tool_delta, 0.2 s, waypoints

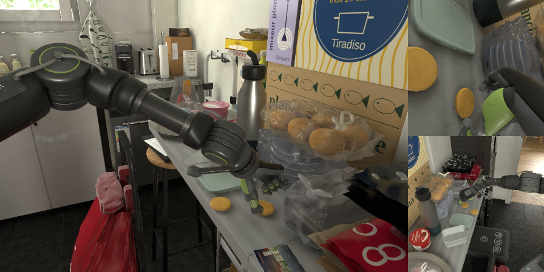R 140 378 524, 35 91 -20, 48 0 88, 39, tips 17 13 103, 18 87 103, 6 50 71, -12 46 63, -26 44 58. Camera 1320, 0 38 92, 100 0 0

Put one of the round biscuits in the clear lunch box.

R501500506500500500499t500500500i500499500m500499500r500500500l500500500
